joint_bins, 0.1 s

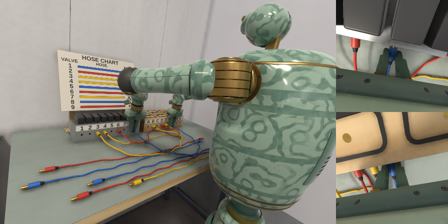R joints 88 19 -104 65 -120 78 -152, 601 -135 45, 17 -1 -99, 0 -100 1, 15. L joints 88 25 -101 69 104 -80 70, 595 173 48, 16 0 -99, 0 -100 0, 15. Torso joints 363. Base. Camera -158 632 378, 71 -67 -23, -65 -74 15

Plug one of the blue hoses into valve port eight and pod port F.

128 128 128 128 128 128 128 0 127 126 129 123 129 128 125 1 128 128 128 128
